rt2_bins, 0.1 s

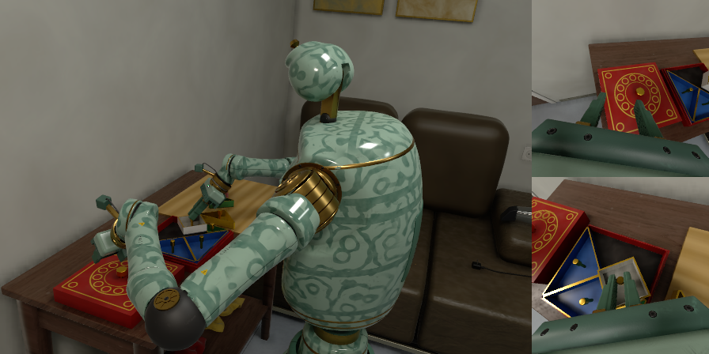R 513 -198 849, 55 33 -77, 52 -85 1, 13. L 531 222 938, 61 -33 -72, -49 -87 -1, 50. Base. Camera -54 1014 1529, 24 -89 -37, -96 -29 6

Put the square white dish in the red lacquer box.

0 128 127 124 128 128 128 255 128 128 128 128 128 128 140 128 128 128
